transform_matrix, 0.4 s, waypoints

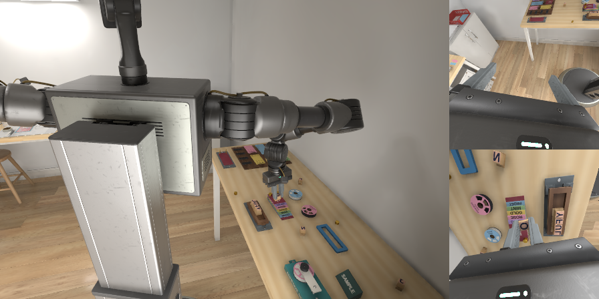R 320 -420 908, 2 -14 -99, -49 86 -13, 19. L 308 496 1219, 60 -52 -61, -80 -47 -39, 110. Base. Camera -548 -306 1561, 88 12 -46, 13 -99 1
right matrix: -0.874 -0.486 0.019 0.320 -0.484 0.864 -0.137 -0.420 0.050 -0.129 -0.990 0.908; gripper: 0.019
left matrix: 0.080 -0.795 0.601 0.308 -0.715 -0.466 -0.521 0.496 0.695 -0.388 -0.606 1.219; gripper: 0.110
base: 0.000 0.000 0.000

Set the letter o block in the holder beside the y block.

right matrix: -0.872 -0.380 -0.307 0.279 -0.357 0.925 -0.131 -0.356 0.334 -0.005 -0.943 0.889; gripper: 0.000
left matrix: 0.080 -0.796 0.600 0.309 -0.714 -0.466 -0.522 0.497 0.695 -0.387 -0.605 1.218
base: 0.000 0.000 -0.001
